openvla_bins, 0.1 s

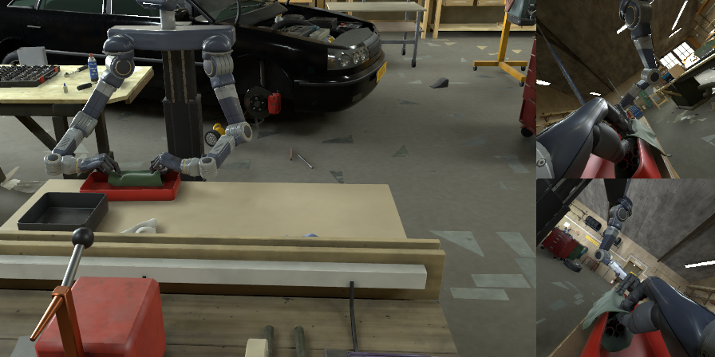R -603 -21 2097, 71 58 40, 68 -70 -21, 0, tips 14 38 125, 21 49 125, 7 49 125, -10 43 56, -22 42 51. L -456 -32 2107, -76 49 42, 61 76 22, 0, tips 15 -31 124, 23 -45 124, 6 -46 125, -10 -40 59, -21 -40 54. Base. Camera 1744, -1 -90 -43

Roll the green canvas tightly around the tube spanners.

128 128 128 128 128 128 0 128 128 128 128 128 128 128 128 128 128 128 128 128 128 128 129 129 128 128 128 128 0 128 128 128 128 128 128 128 128 128 128 128 128 128 127 127 128 128 128
